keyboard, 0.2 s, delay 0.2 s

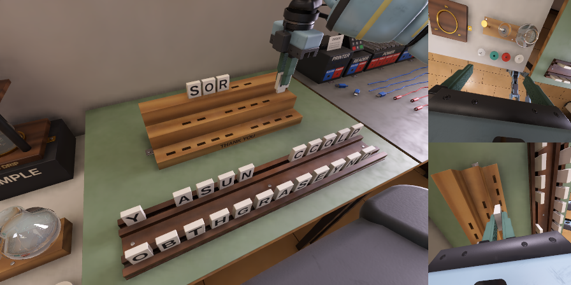R 180 252 476, 0 100 0, 40 0 -92, 11. L -463 174 21, 0 100 0, 91 0 41, 110. Base. Head -24 46. Camera 1291, 0 72 69, 100 0 0

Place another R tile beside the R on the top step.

R> a38 w18 x11
